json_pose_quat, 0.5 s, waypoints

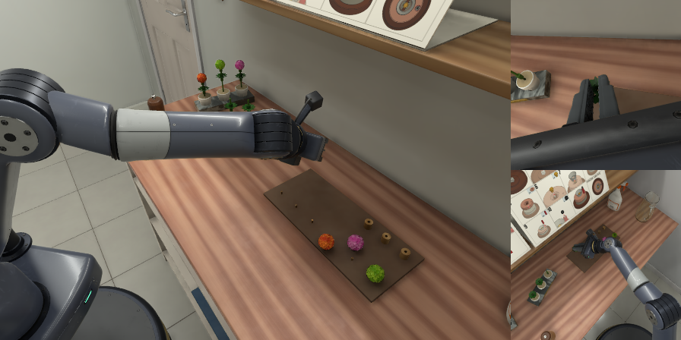R 641 394 125, 27 74 -62, 94 -35 0, 10. Base. Camera 653 -194 568, -17 73 -66, 98 19 -4
{"arm": {"position": [0.641, 0.394, 0.125], "rotation": [0.249, -0.738, -0.514, -0.359], "gripper": 0.010}, "base": [0.000, 0.000, 0.000]}

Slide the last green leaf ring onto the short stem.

{"arm": {"position": [0.535, 0.519, 0.137], "rotation": [0.250, -0.737, -0.514, -0.359], "gripper": 0.008}}
